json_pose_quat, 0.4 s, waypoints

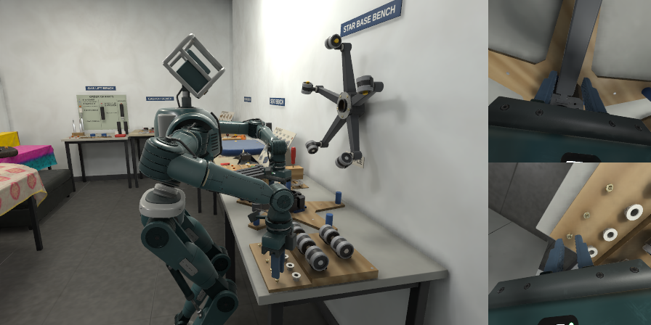R 259 -530 39, 1 0 -100, 62 78 1, 20. L 386 -86 81, 0 -1 -100, -60 80 -1, 44. Base. Camera 53 -1190 500, 17 96 -23, 99 -17 0
{"right": {"position": [0.259, -0.530, 0.039], "rotation": [0.004, 0.330, 0.944, 0.002], "gripper": 0.020}, "left": {"position": [0.386, -0.086, 0.081], "rotation": [0.000, -0.314, 0.949, -0.004], "gripper": 0.044}, "base": [0.000, 0.000, 0.000]}

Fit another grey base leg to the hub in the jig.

{"left": {"position": [0.376, -0.016, 0.121], "rotation": [0.000, -0.056, 0.998, -0.006], "gripper": 0.041}}
